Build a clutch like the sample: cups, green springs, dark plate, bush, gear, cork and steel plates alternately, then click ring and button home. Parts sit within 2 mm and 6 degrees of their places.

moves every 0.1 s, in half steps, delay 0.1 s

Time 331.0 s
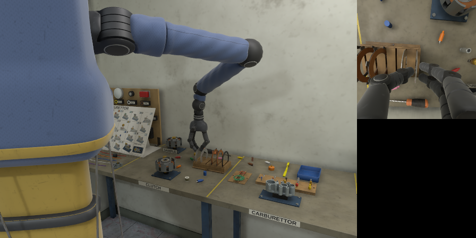C513 R523628624497600502414496551009t500484676i515515678m485515678e572491538

Rt500504500i500495500m500495500
Rt500504500m500495500
R498498498i500495500m500495500
Rt500499500i500499500m500499500
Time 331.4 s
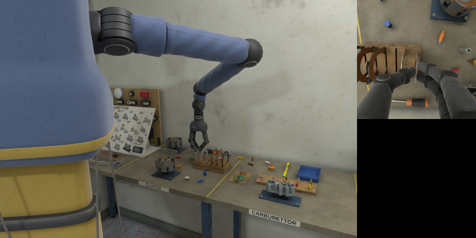C513 R524628624497600502414496551000t500488676i515510678m485510678e572491538

Rt500508496i500494497m500494497
Rt500517492i500488494m500488494
Rt500523488i500484492m500483491
Rt500521489m500484492
R498494498t500521489i500483492m500483492
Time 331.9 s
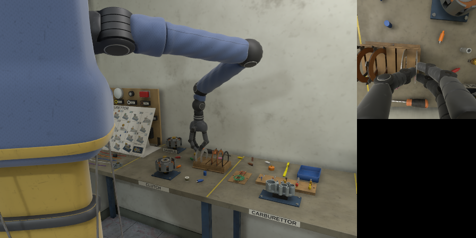C513 R524628624497600502414496551000t500490675i515508677m485508677e572491538

R498484498
R498472498
R498454498
R498438498
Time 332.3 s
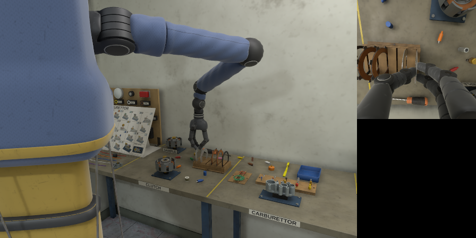C513 R524624624497600502414496551000t500490675i515508677m485508677e573490537

R498416498
R496400496
R492398494500500502500
R484410486502500506500
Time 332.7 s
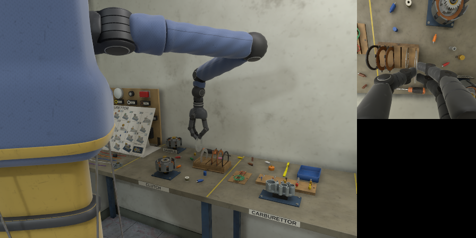C513 R523606624497600503414496551000t500490675i515508677m485508677e575485533

R476446474508500516500
R469484461514498526500
R465504455519498532500
R461510453519498534500
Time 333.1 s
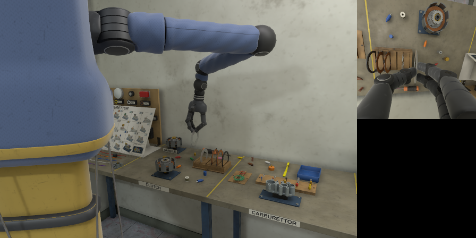C513 R518597618483598510415481549000t500490675i515508677m485508677e580480521

R457514453519500534500
R457516455521500534500
R457518453521498534500
R457518451521498534500
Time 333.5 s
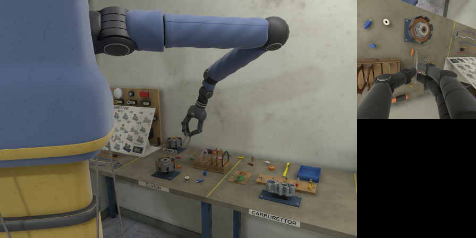C513 R508600608460589523423454545000t500490675i515508677m485508677e584475503

R457518453521498534500
R457520455519500534500
R455522453519500534500
R453524453521498534500
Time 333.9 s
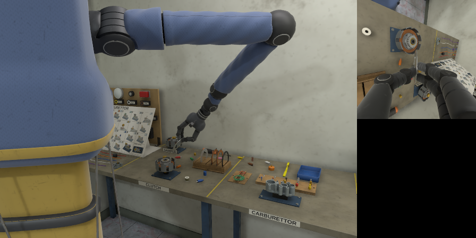C513 R498604599440573533437431536000t500490675i515508677m485508677e585471493

R453524455521498534500
R453526455521500534500
R457536459519500530500
R465546465516500524500
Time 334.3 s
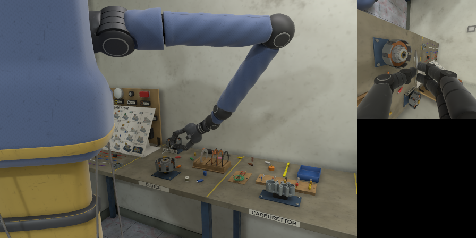C513 R488609590424551542456414525000t500490675i515508677m485508677e585474494

R476552478510500516500
R488552490
R496532496
hold
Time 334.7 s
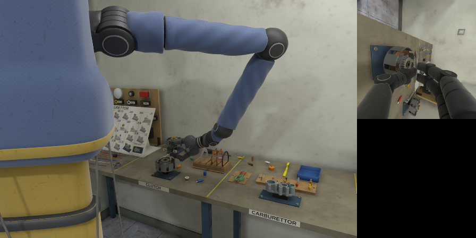C513 R484620587420541544465409520000t500490675i515508677m485508677e583485503

hold
hold
R494504502506500506500e494518528
R492514504510500512500
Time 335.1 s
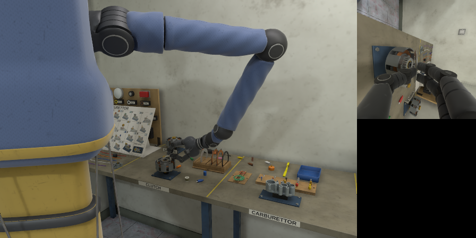C513 R484620587420540544465408520000t500490675i515508677m485508677e583486504

R494516504508500512500
R496512500
R498508498
R496508496
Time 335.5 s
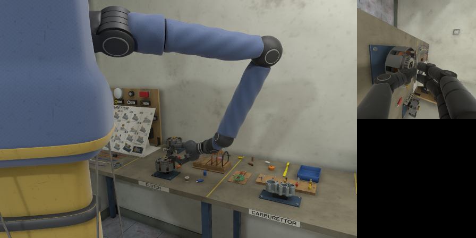C513 R483624588418533546471406516000t500490675i515508677m485508677e581491510

R496508496
R498508498
hold
hold
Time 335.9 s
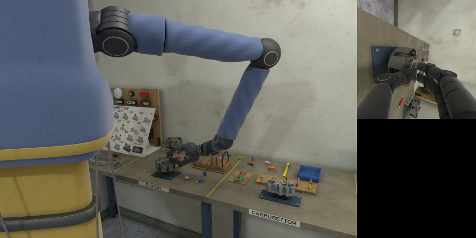C513 R483626587418533546471406516000t500490675i515508677m485508677e581493511

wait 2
Rt500511495i500492496m500491496
R498496498t500499500i500499500m500499500
R498494498t500499500i500501500m500501500
R504494496t500498500i500502500m500503500
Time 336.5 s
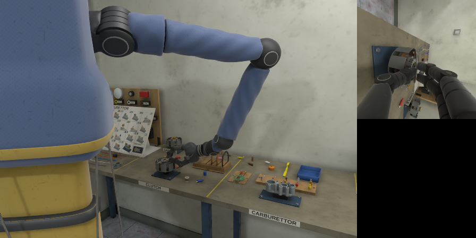C513 R483626587418533546471406516000t500489676i515509678m485509678e581493511

R534494479t500497500i500504500m500504500
R561490463
R551472467
R524450482t500498500i500503500m500503500
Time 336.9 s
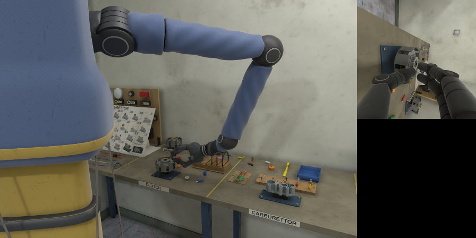C513 R490625584418533546471406516004t500486676i515512678m485512678e582490507

R510440494m500503500
R508442498498500498500t500498500
R504460506492500488500
R500480512486500476500t500499501i500501500m500501500
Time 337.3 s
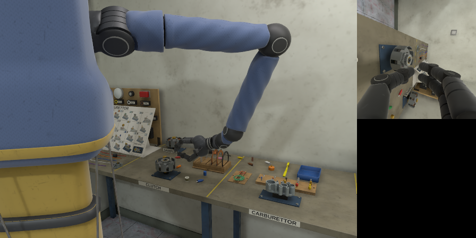C513 R495614582418534546470406516009t500484676i515515678m485515678e584480498

R496492514483500472500
R494496516481500470500
R496498518481500468500
R494498518483500470500
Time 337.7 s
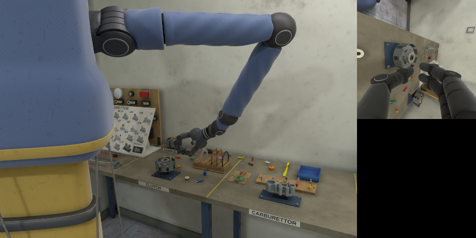C513 R495613585427554541453416527011t500483677i515516678m485516678e585473491

R494498520483500470500
R494498520481500468500
R494498520481500468500
R490498520483500470500
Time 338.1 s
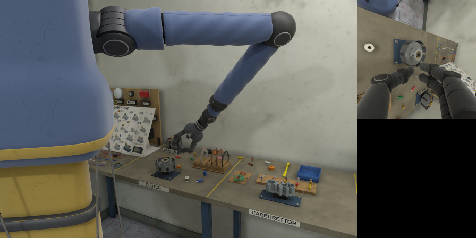C513 R494614589442575533435434537011t500483677i515516678m485516678e585473493

R490500520483502470500
R490500520481502470500
R490498522481500468500
R490500522481500468500
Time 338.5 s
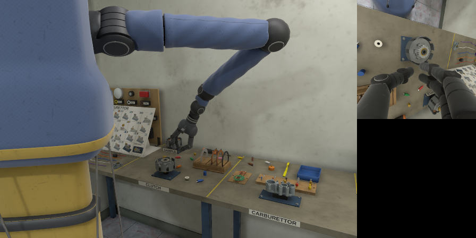C513 R493614593461589522423455545011t500483677i515516678m485516678e584478503

R490502522481502470500
R490502520481502470500
R488502520481502468500e464532613
R488502520483502470500
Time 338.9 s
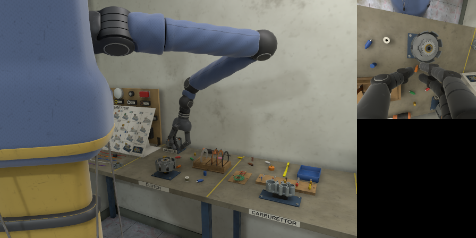C513 R493615598482598510416480550011t500483677i515516678m485516678e579485522

R492500514488500480500
hold
hold
hold
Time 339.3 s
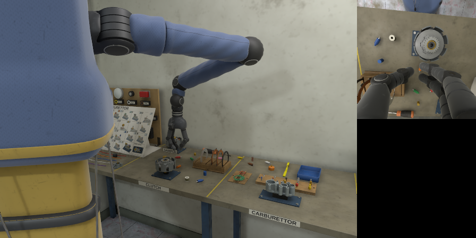C513 R493616601497600502414496551011t500483677i515516678m485516678e573489537

hold
hold
R494498500
R494498500
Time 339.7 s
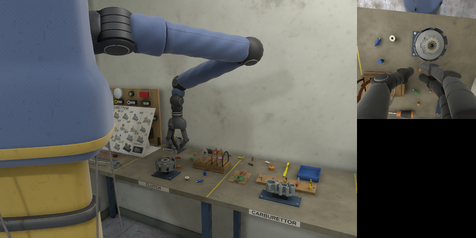C513 R492616601497600502414497551011t500483677i515516678m485516678e573489538

hold
hold
hold
R528494502t500499500i500501500
